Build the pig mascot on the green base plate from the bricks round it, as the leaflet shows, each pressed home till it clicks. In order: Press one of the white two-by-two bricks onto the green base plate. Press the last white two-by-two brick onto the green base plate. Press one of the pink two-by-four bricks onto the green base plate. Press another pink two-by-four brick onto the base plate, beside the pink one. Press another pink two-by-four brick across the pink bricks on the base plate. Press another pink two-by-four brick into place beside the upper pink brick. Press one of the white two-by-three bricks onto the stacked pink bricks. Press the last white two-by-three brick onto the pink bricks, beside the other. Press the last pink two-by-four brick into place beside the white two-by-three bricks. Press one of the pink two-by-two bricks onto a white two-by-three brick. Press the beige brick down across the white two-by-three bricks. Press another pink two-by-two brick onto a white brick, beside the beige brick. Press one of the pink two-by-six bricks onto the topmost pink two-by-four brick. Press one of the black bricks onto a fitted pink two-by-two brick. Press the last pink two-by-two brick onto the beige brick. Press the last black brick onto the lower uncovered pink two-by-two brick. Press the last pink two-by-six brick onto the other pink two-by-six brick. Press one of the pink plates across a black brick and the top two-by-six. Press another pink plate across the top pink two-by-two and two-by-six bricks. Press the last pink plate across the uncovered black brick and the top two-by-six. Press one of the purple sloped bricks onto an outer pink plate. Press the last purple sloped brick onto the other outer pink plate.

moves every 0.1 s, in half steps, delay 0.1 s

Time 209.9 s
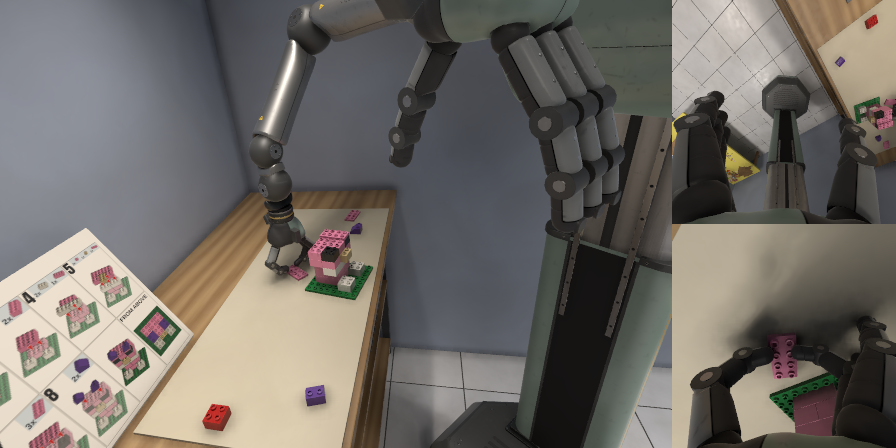C527 R453633454500600500574500568017t500480629i523585642m500515630r477588641e482499487 L521523319500600500437500578126t500576645i523426647m500426647r477426647e585432284

R502478502r500495502
R504474514r500495502
R507480532i500498501
R509494536r500496502
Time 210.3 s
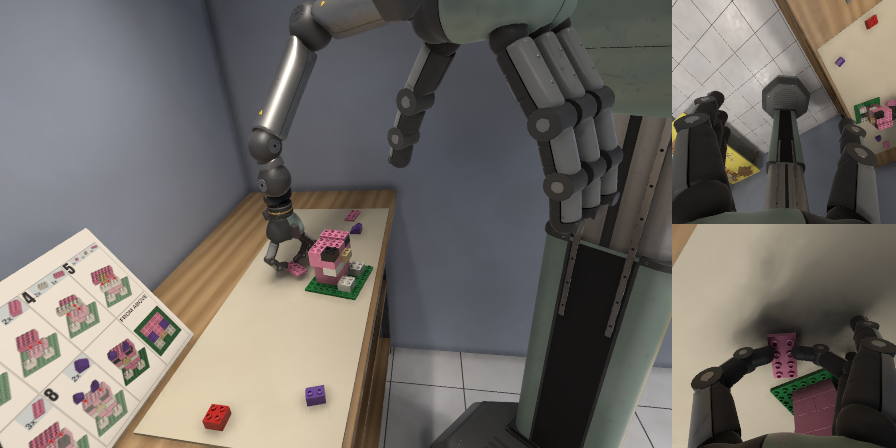C527 R453629455500600500574500568017t500480629i523579644m500515631r477581643e484497490 L520523319500600500437500578126t500576645i523426647m500426647r477426647e585432284

R507512526
R504520514
R502518504
R500510500
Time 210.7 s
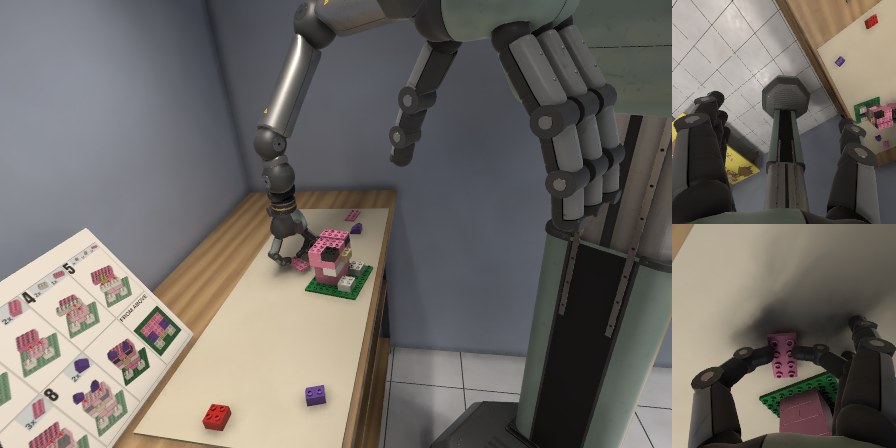C527 R454631461500600500574500568017t500480630i523578645m500515631r477578645e485497491 L521523319500600500437500578126t500576645i523426647m500426647r477426647e585432284

hold
hold
hold
Rt500503498i500499500m500496498r500499500
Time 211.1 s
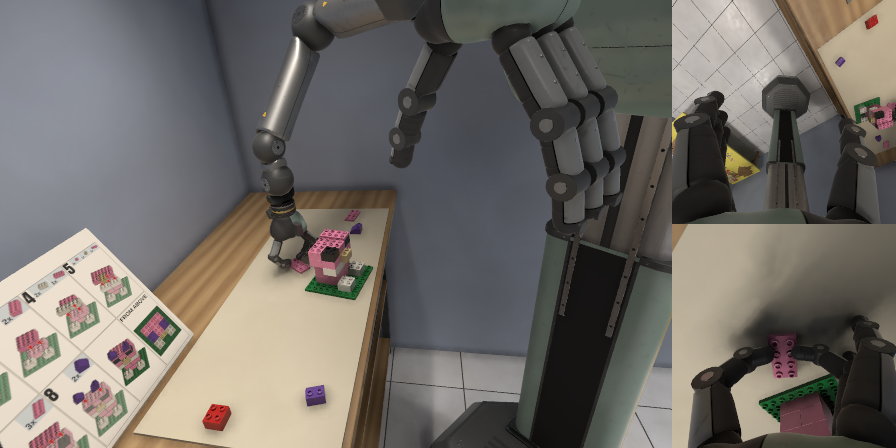C527 R454632461501600501574499568017t500480630i523580644m500515631r477579644e484498490 L521523319500600500437500578126t500576645i523426647m500426647r477426647e585432284

R504500500t500500499i500501500m500499500r500501500
R504498500t500499500i500501500m500501500r500501500
R504496502i500500501r500500501
R504496502t500498500i500499500m500502500r500499500
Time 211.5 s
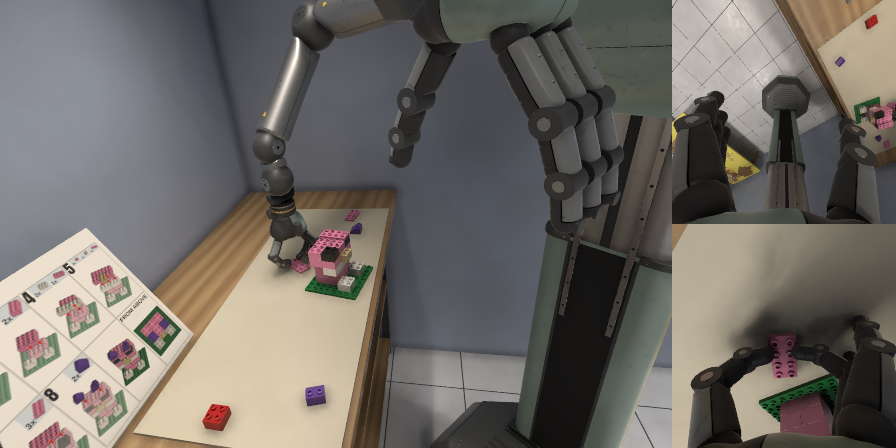C527 R454632461501600501574499568017t500480629i523581644m500515631r477580644e484498490 L521523319500600500437500578126t500576645i523426647m500426647r477426647e585432284

Ri500500499m500502500r500500499
R502498500t500495500i500499500m500505500r500499500
Rt500496500
Rt500497500
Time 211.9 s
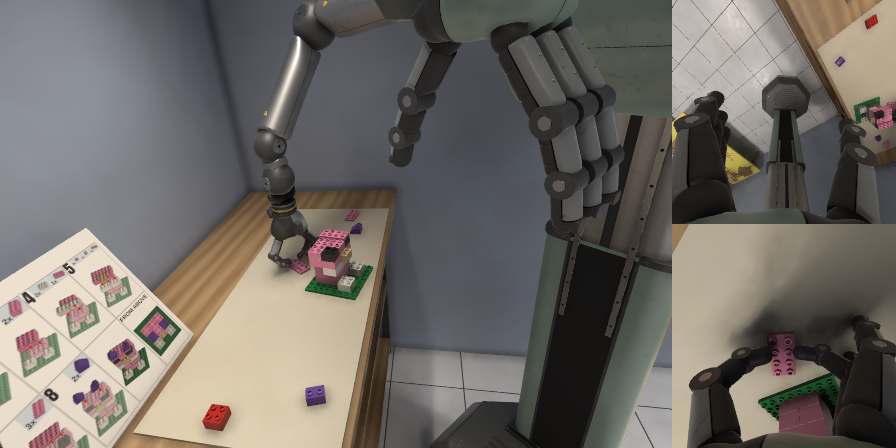C527 R454632461500600500574500568022t500478629i523580644m500518631r477580644e485497491 L521523319500600500437500578126t500576645i523426647m500426647r477426647e585432284

hold
hold
R502496500
R502492500
R502484498
